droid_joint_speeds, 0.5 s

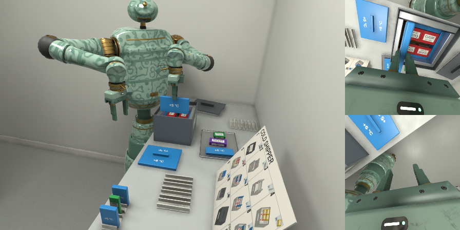R joints 117 66 -123 116 121 -91 53, 397 -331 1092, 0 0 -100, 36 -93 0, 56. L joints 78 3 -71 91 127 -138 -4, 409 -39 1123, 0 0 -100, -65 76 0, 16. Torso joints 440. Base. Camera 1199 -641 1498, -72 54 -44, 59 81 2

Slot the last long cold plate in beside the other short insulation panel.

[0.00, 0.00, 0.00, 0.00, 0.00, 0.00, 0.00, 0.49, -0.26, -0.03, 0.02, -0.03, -0.38, 0.10, -0.17, 0.91, 0.000, 0.000, 0.000, 0.000]
